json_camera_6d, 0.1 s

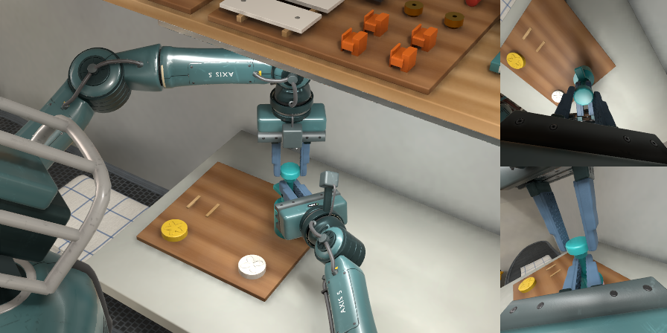R 70 36 1371, -33 -45 83, 94 -23 25, 11. L 69 2 1345, 2 77 64, 100 -2 0, 34. Base. Camera 1007, -1 -78 -63
{"right": {"position": [0.070, 0.036, 1.371], "rotation": [-0.081, -0.863, -0.498, 0.942, -0.229, 0.245], "gripper": 0.011}, "left": {"position": [0.069, 0.002, 1.345], "rotation": [-0.008, -0.638, 0.770, 1.000, -0.017, -0.004], "gripper": 0.034}, "base": [0.000, 0.000, 0.000]}

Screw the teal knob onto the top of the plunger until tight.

{"right": {"position": [0.070, 0.035, 1.371], "rotation": [-0.081, -0.862, -0.500, 0.942, -0.230, 0.245], "gripper": 0.000}, "left": {"position": [0.069, 0.002, 1.345], "rotation": [0.486, -0.558, 0.673, 0.874, 0.297, -0.384], "gripper": 0.000}, "base": [0.000, 0.000, 0.000]}
